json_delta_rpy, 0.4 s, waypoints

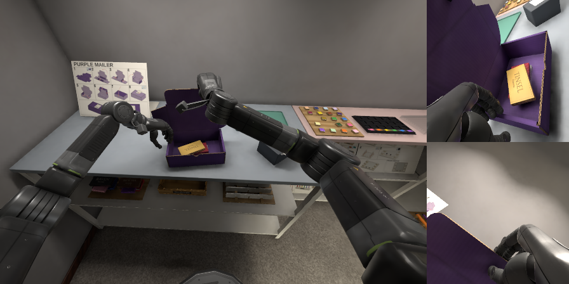R 684 -50 1059, 72 6 -69, 69 6 72, 2, tips 16 37 124, 21 55 124, 4 52 124, -12 51 121, -27 57 109. L 617 121 872, -3 -4 -100, -61 79 -2, 30, tips 15 -24 124, 21 -69 125, 4 -70 125, -12 -70 122, -27 -72 109. Base. Head -8 40. Camera 112 -11 1348, 71 -11 -70, -14 -99 1

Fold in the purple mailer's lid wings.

{"right": {"position": {"x": -32.6, "y": 1.1, "z": -34.3}, "rotation": {"roll": 1.7, "pitch": -17.1, "yaw": -0.4}, "grip": 0.00, "thumb": {"thumb_x": 0.0, "thumb_y": 16.4, "thumb_z": -6.4}, "index": {"index_x": -0.9, "index_y": -6.8, "index_z": -3.0}, "middle": {"middle_x": -0.4, "middle_y": -3.3, "middle_z": -2.2}, "ring": {"ring_x": 0.5, "ring_y": -3.2, "ring_z": -1.5}, "little": {"little_x": 0.0, "little_y": -0.9, "little_z": -0.2}}, "left": {"position": {"x": -2.3, "y": 1.1, "z": -8.0}, "rotation": {"roll": 0.6, "pitch": 0.8, "yaw": 0.1}, "grip": 0.37, "thumb": {"thumb_x": 0.2, "thumb_y": -0.5, "thumb_z": 0.2}, "index": {"index_x": -0.1, "index_y": 0.2, "index_z": 0.0}, "middle": {"middle_x": -1.0, "middle_y": -10.7, "middle_z": 3.8}, "ring": {"ring_x": 0.0, "ring_y": 0.6, "ring_z": 0.1}, "little": {"little_x": 0.1, "little_y": 0.7, "little_z": 0.0}}, "base": {"forward": 0.1, "left": -0.1, "turn_left": 0.0}}
